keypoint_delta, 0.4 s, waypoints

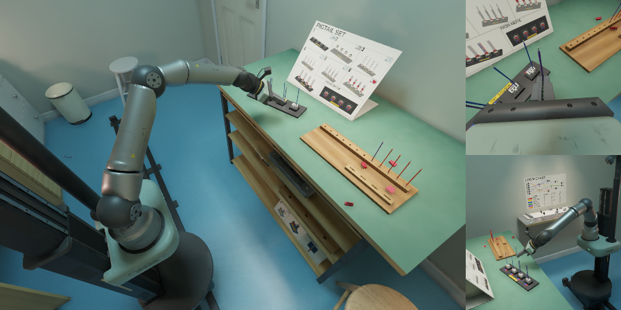R 169 607 792, 82 58 -1, -1 0 -100, 2. Base. Camera 697, -6 77 64, 100 8 0

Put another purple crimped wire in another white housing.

R497503577501500496501500505
